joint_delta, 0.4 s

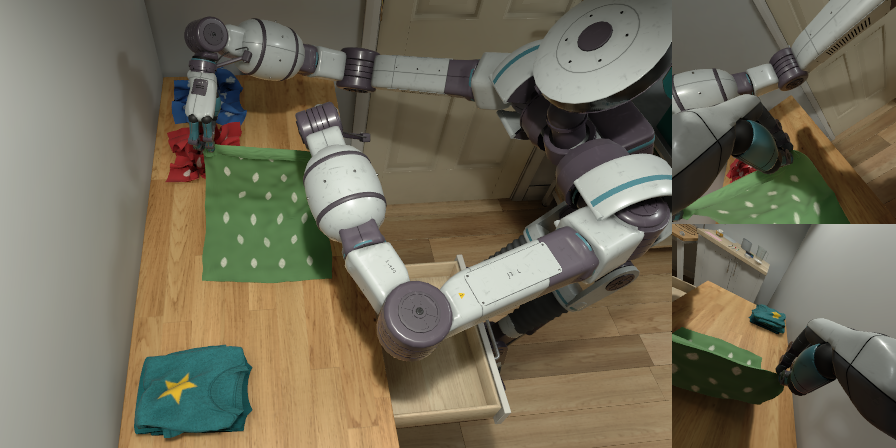R joints 93 40 -34 71 92 -88 -49, 861 -296 1065, 5 14 -99, 34 93 15, 0, tips 20 56 151, 30 68 155, 5 65 152. L joints 113 19 -79 103 102 -56 -20, 576 -241 1065, -3 -15 -99, 17 97 -15, 0, tips 23 -46 154, 31 -64 155, 11 -61 155. Torso joints 425. Base. Camera 801 720 2019, -17 -59 -79, -98 20 5

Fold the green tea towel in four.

R482527482484498498459500t506526487i499479490m501492496 L501441455466456515530500t503463483i498523488m496512493
